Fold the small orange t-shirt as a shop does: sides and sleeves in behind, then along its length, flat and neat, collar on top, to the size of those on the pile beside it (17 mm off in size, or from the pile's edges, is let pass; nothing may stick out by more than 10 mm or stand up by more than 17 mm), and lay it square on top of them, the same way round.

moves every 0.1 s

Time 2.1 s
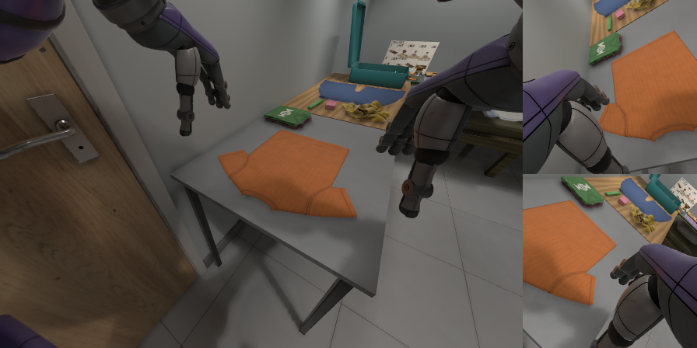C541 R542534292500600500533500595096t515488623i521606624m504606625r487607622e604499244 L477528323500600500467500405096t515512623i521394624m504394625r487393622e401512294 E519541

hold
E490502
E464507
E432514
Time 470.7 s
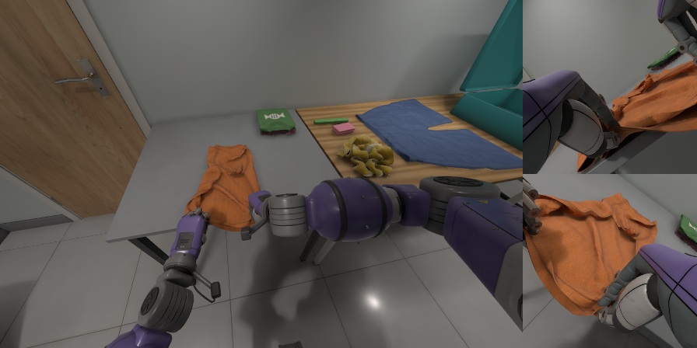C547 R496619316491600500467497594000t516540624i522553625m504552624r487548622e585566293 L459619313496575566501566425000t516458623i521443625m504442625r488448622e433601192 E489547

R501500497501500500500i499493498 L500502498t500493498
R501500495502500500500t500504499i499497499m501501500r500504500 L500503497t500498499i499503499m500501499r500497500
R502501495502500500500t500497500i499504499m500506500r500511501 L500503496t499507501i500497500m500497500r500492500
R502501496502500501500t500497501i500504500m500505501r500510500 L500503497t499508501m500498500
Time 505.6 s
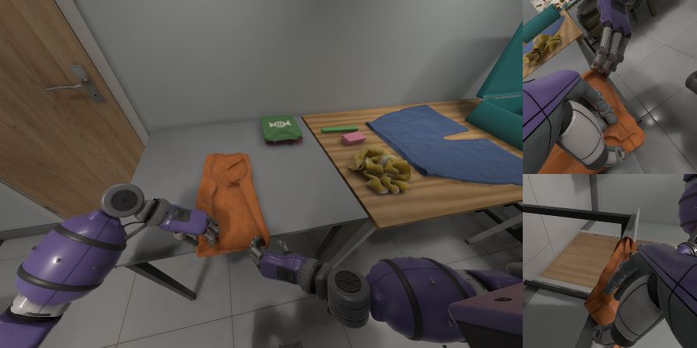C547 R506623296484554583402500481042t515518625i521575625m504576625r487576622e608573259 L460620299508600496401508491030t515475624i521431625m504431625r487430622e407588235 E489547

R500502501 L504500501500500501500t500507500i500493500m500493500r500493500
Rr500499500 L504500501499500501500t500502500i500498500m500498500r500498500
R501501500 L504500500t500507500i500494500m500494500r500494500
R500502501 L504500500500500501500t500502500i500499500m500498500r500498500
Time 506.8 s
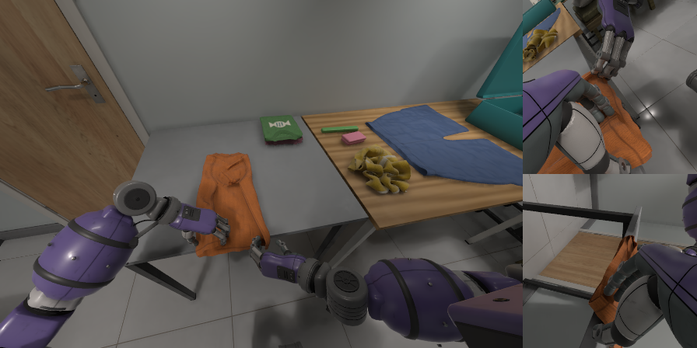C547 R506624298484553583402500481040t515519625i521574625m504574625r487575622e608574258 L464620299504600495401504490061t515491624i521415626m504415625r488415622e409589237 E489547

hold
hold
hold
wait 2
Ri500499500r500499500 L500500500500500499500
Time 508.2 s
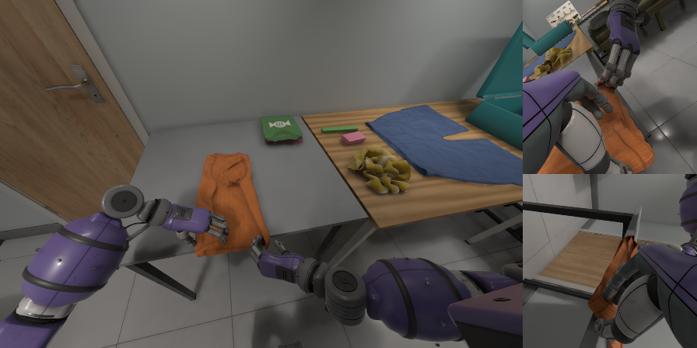C547 R505624298484553583402500481026t515526624i521567625m504568625r487567622e607574259 L464618299521598497403520490071t515496624i521410626m504410625r488410622e409590234 E489547

R499500500t500503500i500495500m500495500r500495500 L500499500501500496500
R498500500t500503500m500495500 L500500500500500497500
R498500500t499503500i500496500m500495500r500496500 L499500500500500497500r500501500
R498500500t499504500i500496500m500496500 L499500500500500498500t500495500i500502500m500501500r500505500
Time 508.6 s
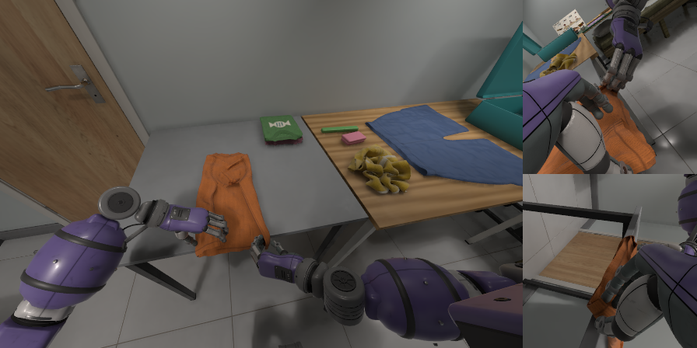C547 R504624298484553583402500481018t515530624i521562625m504563625r487562622e607575259 L464618299525597497404525490071t515496624i521410626m504410625r488410622e409590233 E489547

Ri500496500m500495500r500496500 L499500499500500498500t500498500m500502500r500502500
R499500500t500504500 L499500499500500498500t500497500r500504500
R499500500t500504500i500496500m500496500r500496500 L498501500500500498500t500493500i500504500m500503500r500504500
R498500500t500504500 L498501500500500498500t500499500i499500500m501500500r500501500
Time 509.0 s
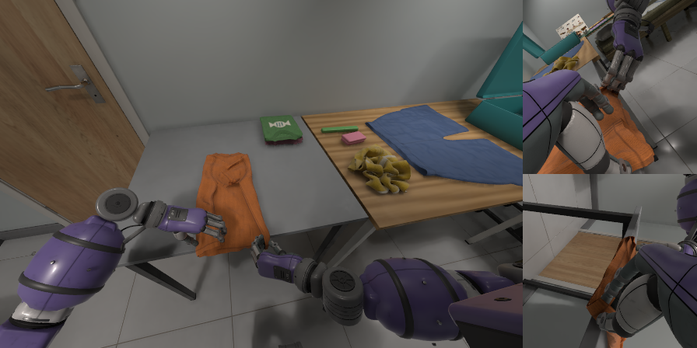C547 R504624298484553583402500481008t515534624i521558625m504558625r487558622e606575259 L463618299528596497404528490062t515490625i521414626m504413625r488416622e409590232 E489547

Rt500501500i500499500m500499500r500496500 L498500500500500498500t500495500i500503500m500502500r500503500
R499500500t501506499i500497499m500498500r500494500 L498500500501500498500t500501500m500502500r500499500
R499500499t501509497i500494498m500497499 L497500500501500498500t500499500i500502500m500503500r500501500
Rt501509497m500497499 L497500500500500498500t500498500m500501500r500503500
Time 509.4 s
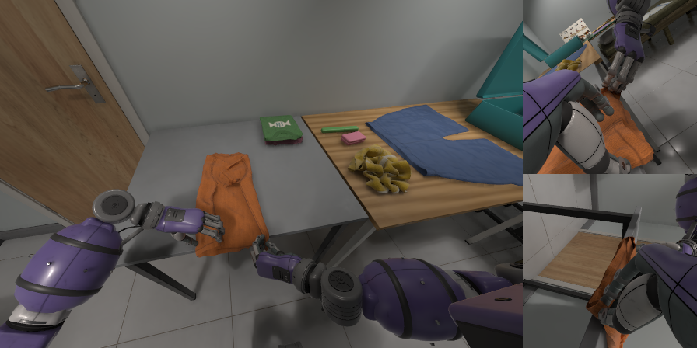C547 R503624297484553583402500481000t516540623i521554625m504555625r487552622e606576259 L462618299531595498405531491059t515490625i521415626m504415625r488416622e409591231 E489547

R499500500m500497499r500498500 L497500500t500493500i500503500m500502500
L498501499500500499500t500498500i500504500m500504500r500502500
L498501499500500498500t500497500i500503500m500502500r500503500
Ri499496499 L498500500500500498500t500499500m500502500r500502500
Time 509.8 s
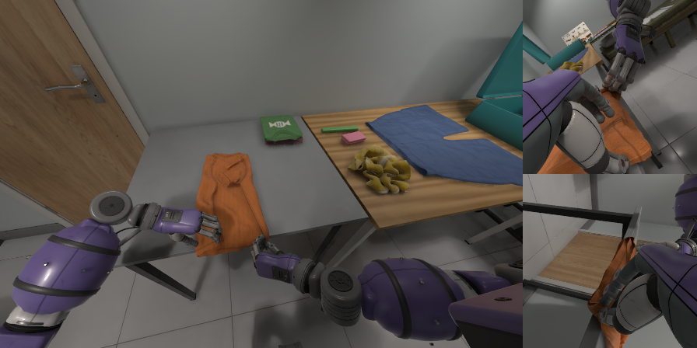C547 R503624297484553583402500481000t515541623i521554625m504553624r487551622e606576259 L461618299533594498406533491052t515486625i521419626m504418626r488419622e408591230 E489547

L497500500t500497500i500505500m500505500r500503500
L497500500500500499500t500497500i500503500m500502500r500504500
Rt501506499 L498500500500500498500t500499500m500502500r500502500
R500499500499500500500r500499500 L498501500i500501500m500501500r500503500
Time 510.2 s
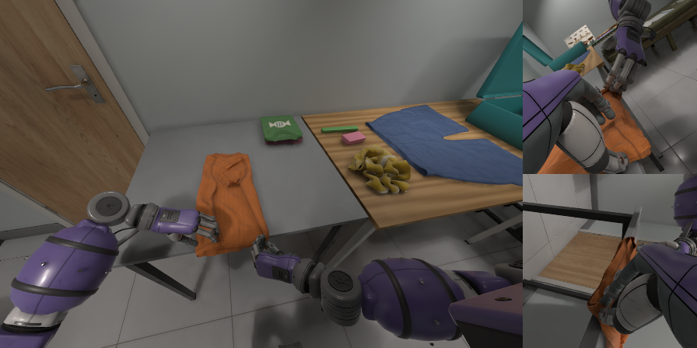C547 R503624297484553583402500481000t515541623i521554625m504553624r487551622e606576259 L460618299535593498407535491047t515483625i521422626m504421626r488423622e408591230 E489547

R500498500497500499500t501506498i500495498 L498501500t500496499i500504499m500503499r500504500
R499496501494500499500t501506498m500498500 L497500500500500499500t500498500i500503500m500503500r500503500
R498494502491500498500i500494498r500499500 L497500500t500496500i500505500m500505500r500503500
R498492501489500498500 Lm500505500
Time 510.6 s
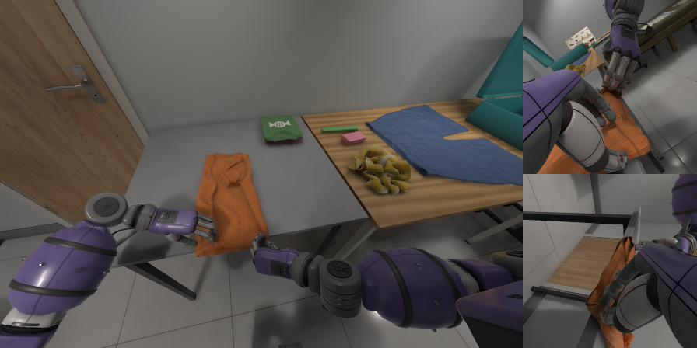C547 R503623298485562577402500481000t515541623i521554625m504552625r487549622e606574263 L459618299536593498407536491039t515480624i521427625m504425625r488427622e408590230 E489547

R498491501488500498500 L499500499500500499500i500501500m500501500r500503500
R497491502487500498500t501507498 L498500499t500493499i500504500m500501500r500504500
R497492502487500497500 Lt500501500i500501500r500502500
R498492501488500497500 Lt500497500i500503500m500502500r500503500
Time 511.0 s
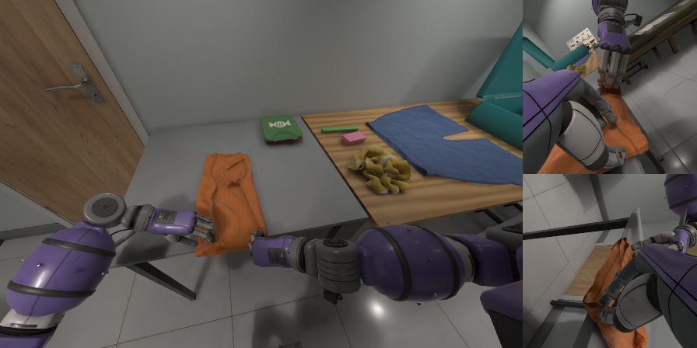C547 R502620298488575564402500481000t515541623i521555625m504552625r487549622e605570271 L459618299537593498408537491033t515477624i521430625m504427625r488431622e408590229 E489547

R499493501490500498500i499494498r500499500 L499500501t500500501i500501500m500502500r500499500
R499495501493500499500 L499500500t500498500i500502500m500501500r500503500
R499497501495500499500 Lt500493498i500505499m500502499r500504500
Rm500498499 Lt500501500i500499500m500502500r500499500
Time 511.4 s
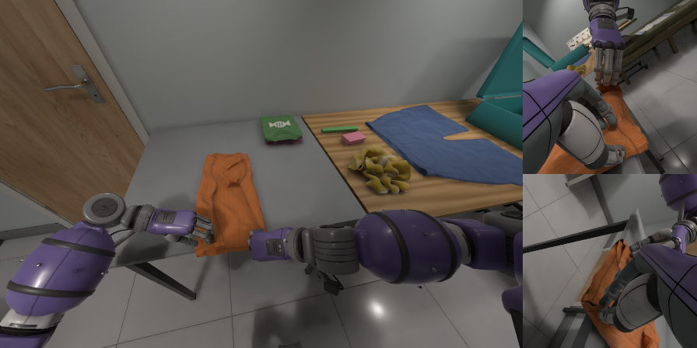C547 R501618298489581557402500481000t515541623i521554625m504552625r487548622e603566275 L458618299537593498408537491028t515474624i521432625m504429625r488433622e408590229 E489547

R499500500499500500500 Lt500502500i500498500
hold
hold
R500498500499500500500 L499500500501500499500r500501500
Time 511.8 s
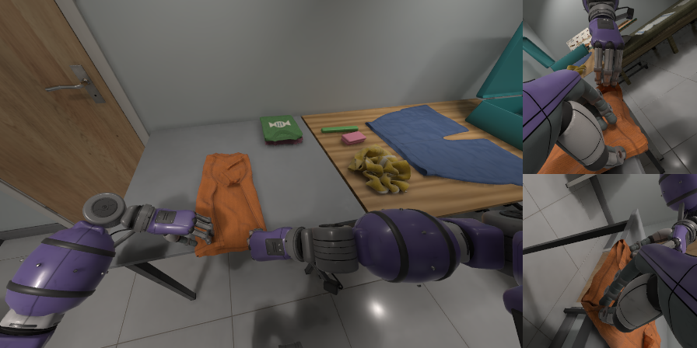C547 R501618298489582556402500481000t515541623i521554625m504552625r487548622e603566276 L458618299537593498408537491030t515476624i521430625m504431625r488430622e408590229 E489547

R500496500498500500500 Lt500499500i500502500m500501500
R499494501497500499500 L499501500500500499500t500497500r500505500
R498492501495500499500 L499501500500500498500t500499500m500502500r500502500
R498490501494500499500 L498500500500500498500t500499500m500501500r500504500
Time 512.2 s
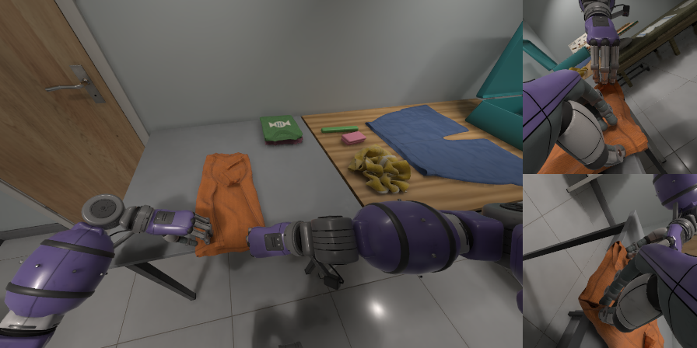C547 R501615298490585551402500481000t515541623i521554625m504552625r487548622e603565278 L458618299540592499409539491027t515474624i521432625m504432625r488434622e408591229 E489547

R497489501493500499500 L498500500500500498500t500495499i500503499m500502499r500503500
R497489501492500498500 L498501500500500498500t500497500i500503500m500503500r500501500
R497491502492500498500 L498501500500500497500t500498500i500501500m500501500r500502500
R496492502492500499500 L497501500500500497500t500501501m500501501r500501500
